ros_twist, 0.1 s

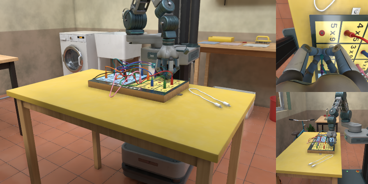R 328 141 51, 0 0 -100, 63 -78 0, 5, tips 0 -10 153, 8 0 152, 0 15 155, -15 0 155. Base. Camera 1447 556 349, -84 -44 -31, -46 89 -1

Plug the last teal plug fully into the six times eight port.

twist: {linear: {x: 0.003, y: -0.001, z: -0.025}, angular: {x: 0.00, y: 0.00, z: 0.00}}
gripper: {position: 0.000}
thumb: {thumb_x: 0.000, thumb_y: 0.000, thumb_z: 0.000}
index: {index_x: 0.000, index_y: 0.000, index_z: 0.000}
middle: {middle_x: 0.000, middle_y: 0.000, middle_z: 0.000}
ring: {ring_x: 0.000, ring_y: 0.000, ring_z: 0.000}
cmd_vel: {linear: {x: 0.000, y: 0.000}, angular: {z: 0.00}}
